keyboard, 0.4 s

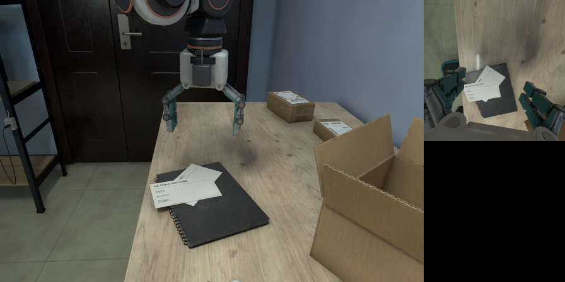R -11 250 549, 0 100 -1, 100 0 -10, 120. Camera 356, 1 45 89, 100 -2 0

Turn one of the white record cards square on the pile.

> f4 w2
